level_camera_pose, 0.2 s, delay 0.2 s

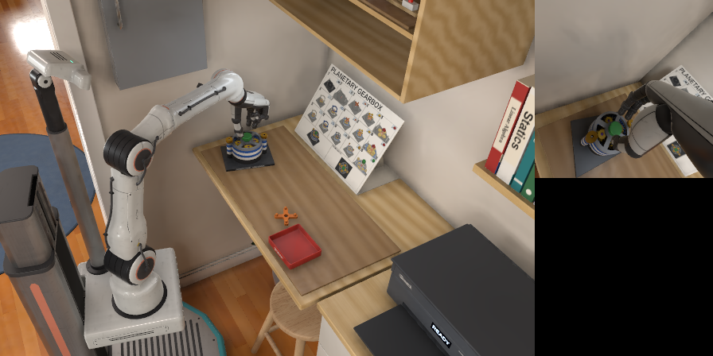R -66 1105 1507, 0 100 1, 52 -1 85, 49, tips 21 31 176, 33 102 178, 9 102 178, -14 57 94, -30 56 84. Base. Camera 1245, 1 67 75, 100 -1 0
R484776627500600501552499585049t500500500i500500500m500500500r500500500l500500500 B500500500

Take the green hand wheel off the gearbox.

R483784627500600501552499585049i500501500l501500500
